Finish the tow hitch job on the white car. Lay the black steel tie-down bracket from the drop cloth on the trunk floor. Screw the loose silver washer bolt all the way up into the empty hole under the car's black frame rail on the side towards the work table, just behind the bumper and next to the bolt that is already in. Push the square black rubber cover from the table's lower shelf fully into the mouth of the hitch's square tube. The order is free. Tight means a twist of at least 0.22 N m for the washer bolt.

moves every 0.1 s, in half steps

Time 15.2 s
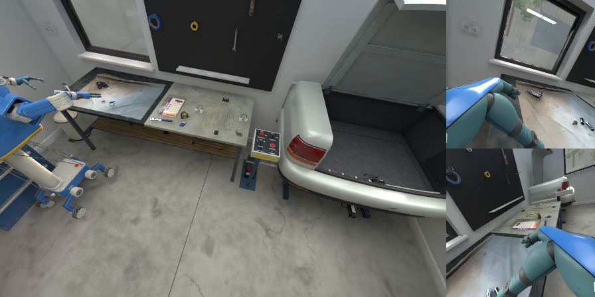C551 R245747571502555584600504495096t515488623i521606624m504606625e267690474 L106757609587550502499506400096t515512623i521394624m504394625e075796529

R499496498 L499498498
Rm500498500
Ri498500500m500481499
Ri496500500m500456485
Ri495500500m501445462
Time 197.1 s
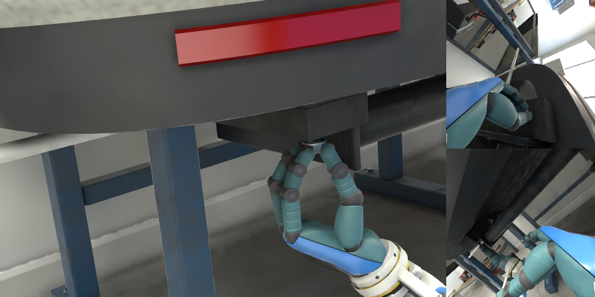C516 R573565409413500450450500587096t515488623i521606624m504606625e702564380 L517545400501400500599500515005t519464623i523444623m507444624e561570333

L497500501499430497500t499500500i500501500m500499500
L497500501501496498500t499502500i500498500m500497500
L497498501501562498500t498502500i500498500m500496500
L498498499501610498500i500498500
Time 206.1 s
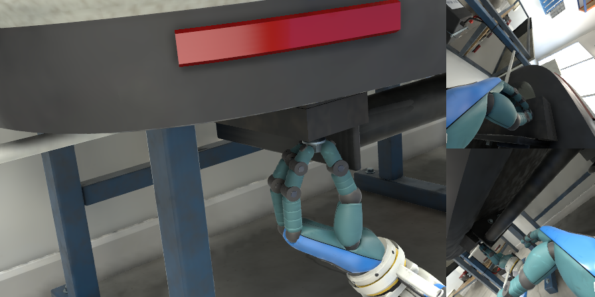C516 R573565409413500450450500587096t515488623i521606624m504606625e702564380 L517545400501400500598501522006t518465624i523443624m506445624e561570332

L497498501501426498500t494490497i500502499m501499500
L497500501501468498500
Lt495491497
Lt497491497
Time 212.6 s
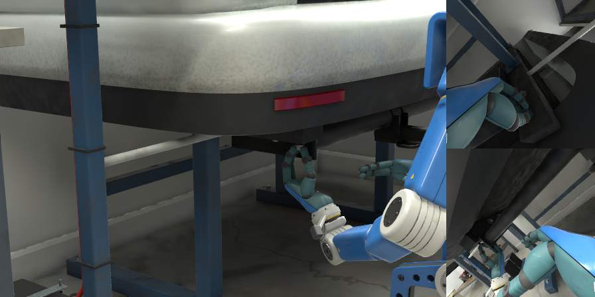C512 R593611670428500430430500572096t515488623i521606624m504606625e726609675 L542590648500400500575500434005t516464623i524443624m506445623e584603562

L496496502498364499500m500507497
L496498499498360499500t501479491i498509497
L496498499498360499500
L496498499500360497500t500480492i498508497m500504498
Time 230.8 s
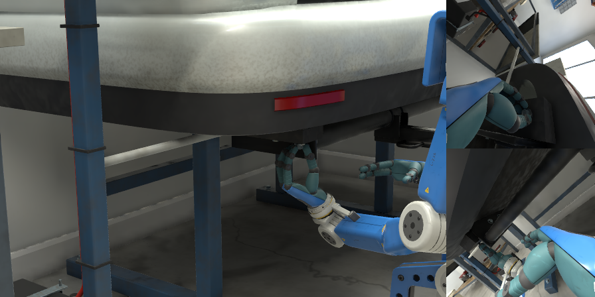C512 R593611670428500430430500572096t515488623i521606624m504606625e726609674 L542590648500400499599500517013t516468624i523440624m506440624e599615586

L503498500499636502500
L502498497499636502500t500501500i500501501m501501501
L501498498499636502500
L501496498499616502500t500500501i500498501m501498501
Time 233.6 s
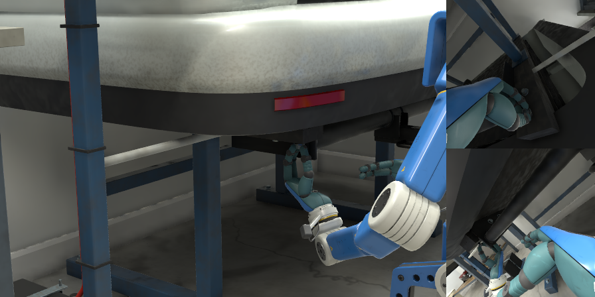C512 R593611670428500430430500572096t515488623i521606624m504606625e726609674 L542590648500400499561501421007t516465624i523442625m506444624e580601561

L499498502500370500500i498511496
L497498500501364498500t502480492m500507497
L498498499500364497500t501485495i499508497m500504499
L498498499500364497500
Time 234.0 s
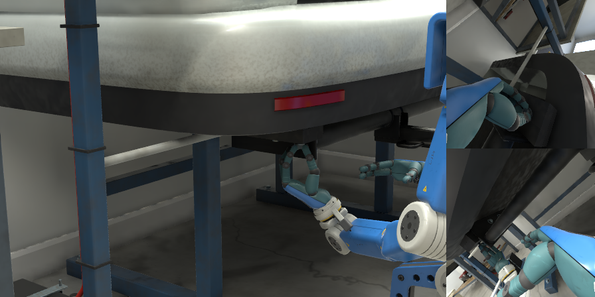C512 R593611670428500430430500572096t515488623i521606624m504606625e726609674 L542590648501400500600501493006t516464624i523442625m506445624e597614579

L498498499501364498500
L498498499501384498500t500486495i499507498m500503498
L500498500501426498500t500487496i499506498m500502499
Lt500489496i499506498
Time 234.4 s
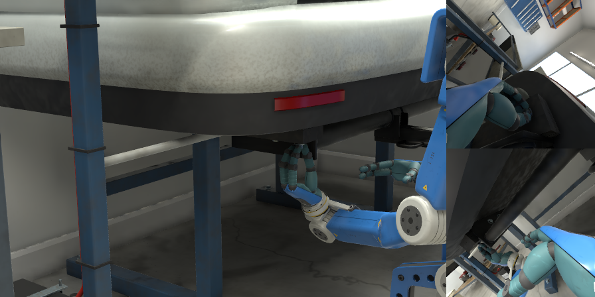C512 R593611670428500430430500572096t515488623i521606624m504606625e726609674 L542590648500400500579500562007t516465624i524442625m506445624e600615602

Li499506498m500502499
L500498497502500501500t499493498i499504499m500500499
hold
Lt499491497i499505498m500501499
Lt500488496i499506498m500503500
Lt501485495i499507497m500504499
Lt501483494i499508497m500505498
hold
Lt500488496i499506498m500503499
L500498497499498502500t500496499i499502500m500501500
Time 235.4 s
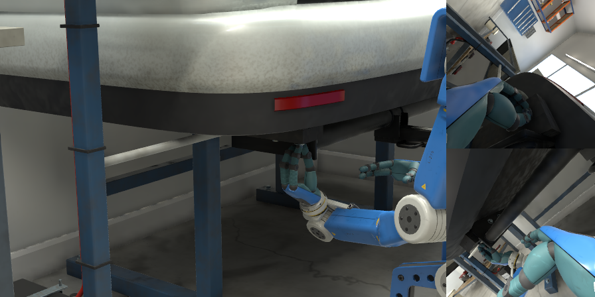C512 R593611670428500430430500572096t515488623i521606624m504606625e726609674 L542590648500400499577499564007t515465624i524442625m507444624e600615603

L500498497499504502500t500501500i500499500m500499500
L500496497499546502500t500503500i500497500m500497500
L501496498502592501500t500503500i500496500m500496500e497504400
L502498497500626500500i500498500
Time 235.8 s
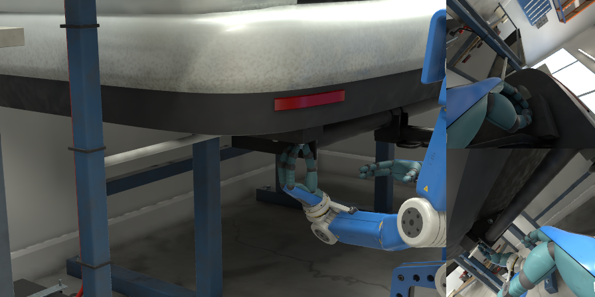C512 R593611670428500430430500572096t515488623i521606624m504606625e726609674 L542589648501400500591501542013t515469624i524439625m507442624e600616595

L503498500499634502500i500499500
L503498500499636502500t500499500
L503498500499634502500t500496500i500503500m500501501
L503498500497634500500t500494499i499502500m500501500
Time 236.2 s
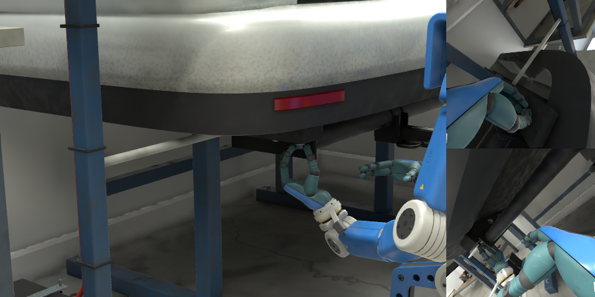C512 R593611670428500430430500572096t515488623i521606624m504606625e726609674 L542590648501400499591501458014t515468624i524439625m507440624e590609570

L501496498497626500500t501485495i499506498m499505498
L498496499498588499500t503477491i498510496m499510495
L500496500500536500500t503477491i498510496m499511495
L499498502502466501500
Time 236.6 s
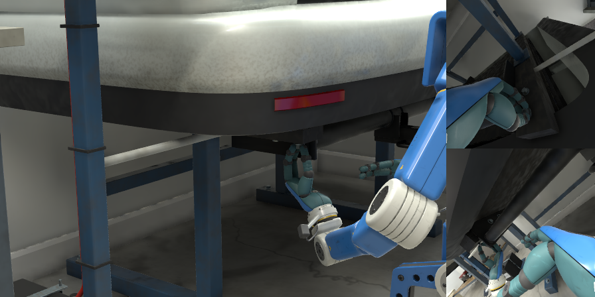C512 R593611670428500430430500572096t515488623i521606624m504606625e726609674 L542590647500400500551500414006t514463623i524442624m506443624e577598560

L499498502502408501500i498511496
L499498502502374501500t504478491m500508497
L499498502500364500500m500507497
L497498500501362498500t503480492m500506498e579558624
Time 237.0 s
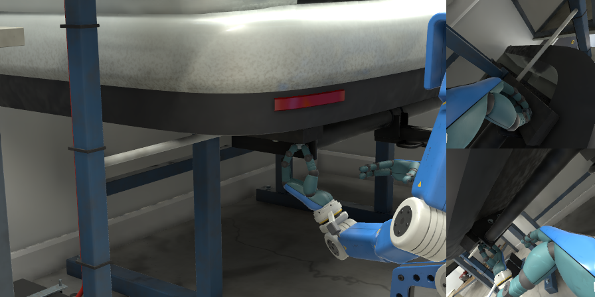C512 R593611670428500430430500572096t515488623i521606624m504606625e726609674 L542590648502400500593501463005t515464623i524442625m505445623e592610571

L496498499501362498500t502481493i498509497m500504498
L497498498503360500500t502483494i498508497m500503499
L497498498501370498500t502488496i499506498m500501499
L498498499502408497500t501495499i500502500
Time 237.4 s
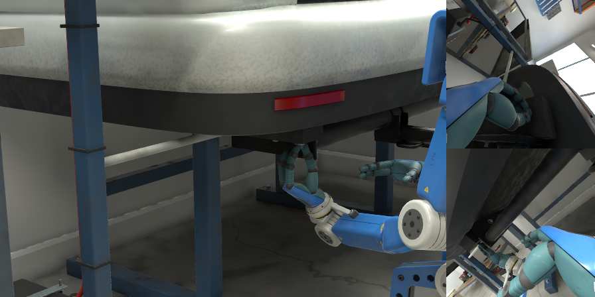C512 R593611670428500430430500572096t515488623i521606624m504606625e726609674 L542590648502400501588502547006t515464624i523442625m505446623e600615596

L498498499502460497500t500501500i500499500m500499500
L500498497503532500500t500502500i500496500m500497501
L500496497502588501500t499502499m500496500
L502498497500622500500i500497500m500497500
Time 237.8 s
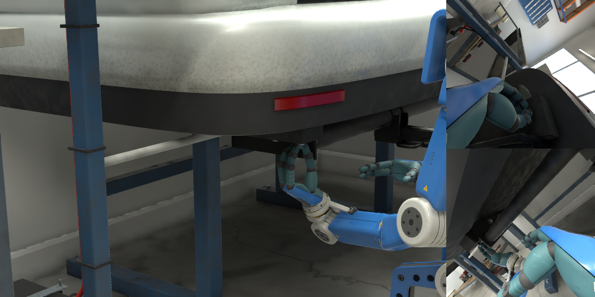C512 R593611670428499430430500572096t515488623i521606624m504606625e726609674 L541589648501400500591501541012t515468624i524439625m505443624e600615595

L504498498500632500500i500501500e462478357
L503498500497636500500i500501500
L501498498499636502500t501497501i500503501m501500502
L501498498499634502500i500503501
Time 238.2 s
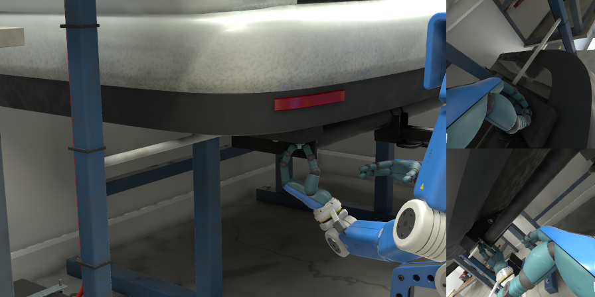C512 R593611670428500430430500572096t515488623i521606624m504606625e726609674 L542589648501400499590501457012t515468624i524439625m506441624e590609569

L501498498499626502500
L501496498497588500500t501493498i499504499m500503499
L501496498497536500500t502484494i499508496m500507496
L500496500500464500500
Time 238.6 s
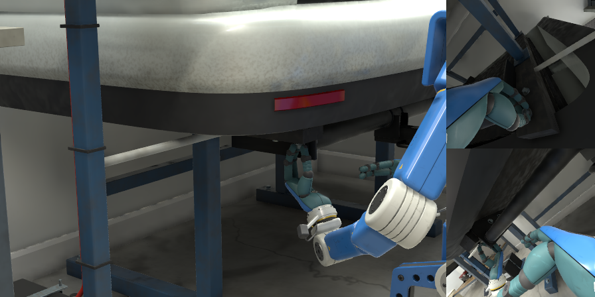C512 R593611670428500430430500572096t515488623i521606624m504606625e726609674 L542590648500400500550500414007t514465624i524442625m506443624e577598560

L499496502502408501500t502493498i499503499m500502499
L499498502503376500500t502492497i499504498m500502499
L499498502501366498500t501489496i498506498m499503499
L498498499501366498500
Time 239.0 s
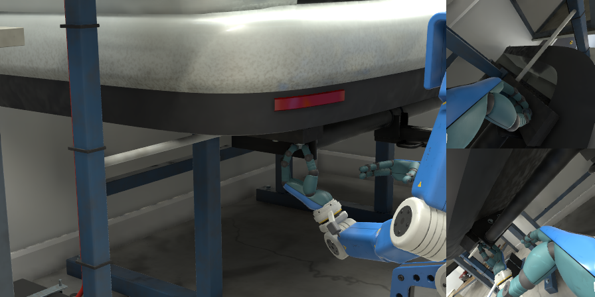C512 R593611670428500430430500572096t515488623i521606624m504606625e726609674 L542589648501400499594501465007t516465624i524441625m506444624e592610572

L498498499501366498500t501486495i499507498m500504499
L498498499501366498500t501483494i499509497m500504498
L498498499501372498500t501486495i499507497e507502635
L498498499501410498500t500495498i499502499m500501499
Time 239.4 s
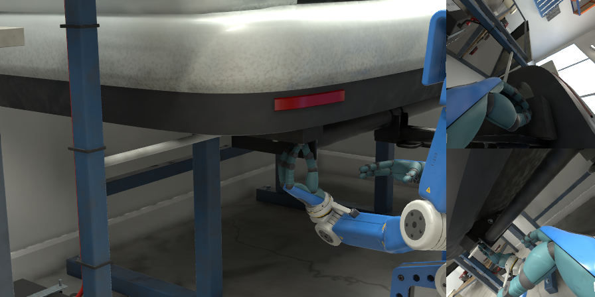C512 R593611670428500430430500572096t515488623i521606624m504606625e726609674 L542589648501400500587501548006t516465624i524442625m506445624e601616597

L498498499501462498500t500501500i499498500m500498500
L500498497502534501500t499503500i500496500m500496500
L501498498500592503500i500497500
L501498498500628503500
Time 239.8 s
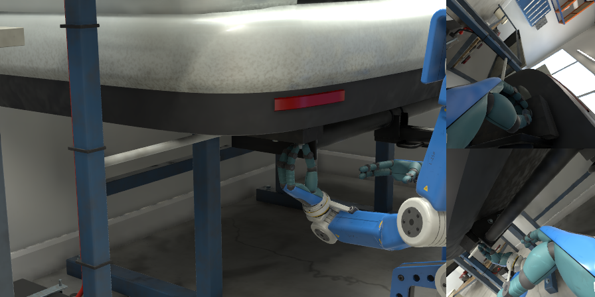C512 R593611670428499430430500572096t515488623i521606624m504606625e726609674 L542589648501400500590500543013t516468624i523439625m506442623e600615595

L503496500499636502500
L503496500499636502500
L503498500497636500500t500501501i501503501m501500502e411438371
L501498498497636500500
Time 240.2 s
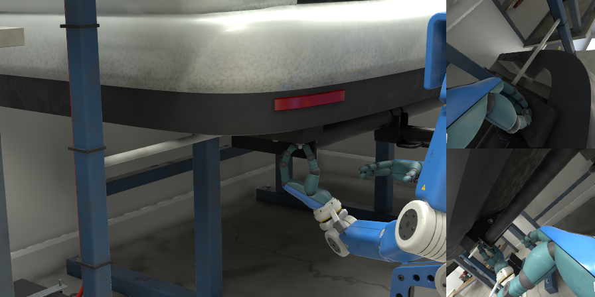C512 R593611670428500430430500572096t515488623i521606624m504606625e726609674 L542589648501400499591501458014t515468624i524439625m506441624e591609570

L501498498497626500500i500499500m500498501
L501496498499590502500t500491498i499503499m500502499
L501496498500538500500t501482495i498507497m499507497
L502496501502466501500t502475491i498512496m499511495
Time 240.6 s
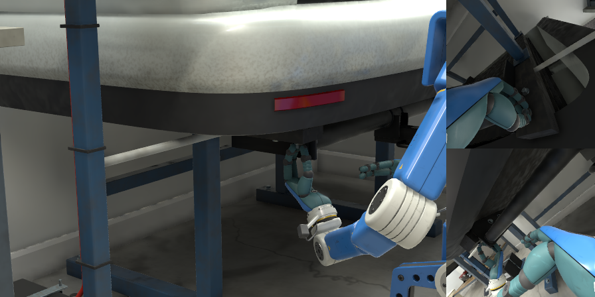C512 R593611670428500430430500572096t515488623i521606624m504606625e726609674 L542590648500400500551500414009t515465624i523442625m506442624e577598560

L500496503500410500500t503476490m499511495
L500496503500376500500i498511496
L499496502500366500500t501478491m500509496
L499498502501362498500t499480492i499510497m500508497
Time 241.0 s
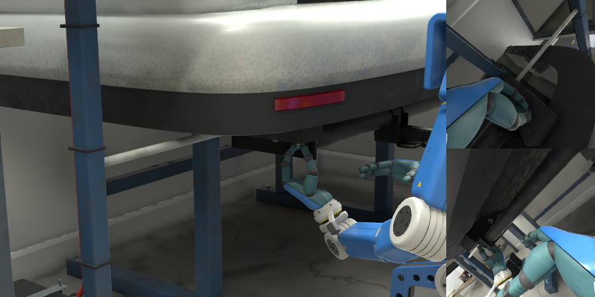C512 R593611670428500430430500572096t515488623i521606624m504606625e726609674 L542589648501400500593501464006t517464624i523442625m506444624e592610571

L499498502501362498500t499482493i499509497m500507497
L497496500501362498500t498484494i499507497m500506497
L497498500501372498500t498487495i499505498m500504498
L500498500502412497500t497490497i499503499m500503499
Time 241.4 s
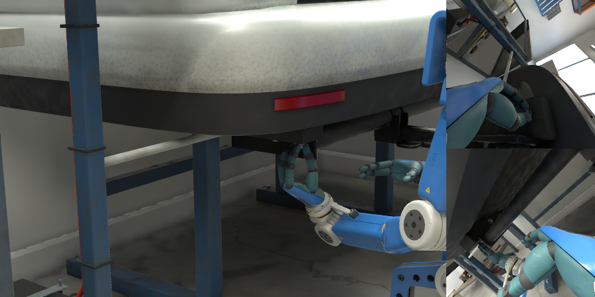C512 R593611670428500430430500572096t515488623i521606624m504606625e726609674 L542589648502400500588502547007t517465624i524443625m506444624e601616597

L500498500502458497500t497490497i499502499m500502499
Lt497489497i499503499m500503499
hold
Lt498489496
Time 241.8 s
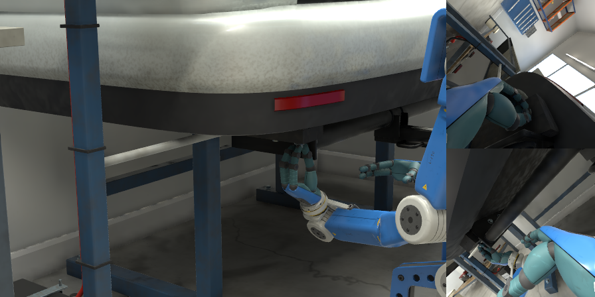C512 R593611670428500430430500572096t515488623i521606624m504606625e726609674 L542589648500400499578500563008t516465624i523442625m506443625e601615602

hold
Lt498490497
Lt498490497
Lt498488496i499505498m500504498
Lt498489496i500504498
L498498499500496500500t499495498i500502499m500502499
L497498498498494499500t500501500i500499500m500499500
L497498498498528499500t500503500i500497500m500497500
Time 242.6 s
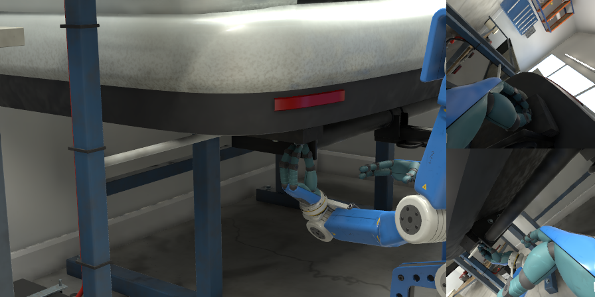C512 R593611670428500430430500572096t515488623i521606624m504606625e726609674 L542589648500400500577500564009t516466624i524442624m506443624e601615603

L498496499499578502500t500503500i500496500m500496500e498504416
L501498498499618502500
L503498500500632500500
L503500500498634499500t499500500m500498500
